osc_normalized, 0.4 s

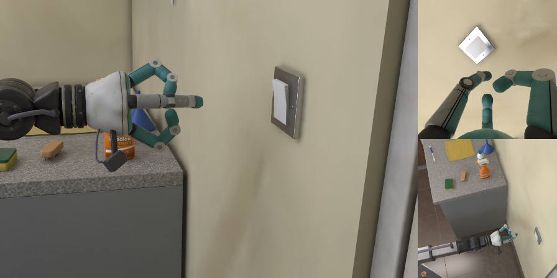R 661 -665 1234, 68 -74 1, 70 64 -33, 9, tips 0 0 146, 16 9 109, -16 9 108. Camera 38 -1040 1414, 83 46 -31, 50 -87 3

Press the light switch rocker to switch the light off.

[-0.006, -0.114, 0.121, -0.096, -0.078, -0.022, 0.87, 0.000, 0.000, 0.000, 0.000, 0.000, 0.000, 0.000, 0.000, 0.000]
